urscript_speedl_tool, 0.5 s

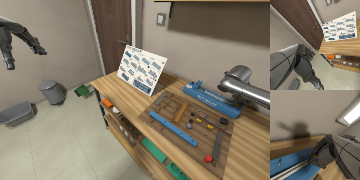R 629 483 439, 4 100 -1, 98 -4 -21, 12, tips 16 35 134, 24 61 134, 7 65 137, -11 47 60. L -374 155 356, 0 100 0, -6 0 -100, 104, tips 9 10 133, 25 -112 135, 6 -113 135, -11 -113 131. Base. Camera 568, 0 65 76, 100 0 0

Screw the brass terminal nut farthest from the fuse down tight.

speedl(in_tool([-0.002, 0.001, 0.000, 0.00, 0.05, -0.97]), a=5) # right
rq_move(202) # right
set_thumb([-0.001, -0.005, 0.000]) # right
set_index([0.002, 0.011, 0.002]) # right
set_middle([0.000, 0.012, -0.001]) # right
set_ring([0.000, -0.003, 0.009]) # right
speedl(in_tool([0.001, 0.001, -0.001, 0.00, 0.00, 0.00]), a=5) # left
rq_move(0) # left
set_thumb([0.000, 0.000, 0.000]) # left
set_index([0.000, 0.000, 0.000]) # left
set_middle([0.000, 0.000, 0.000]) # left
set_ring([0.000, 0.000, 0.000]) # left
set_base([0.000, 0.000, 0.000])
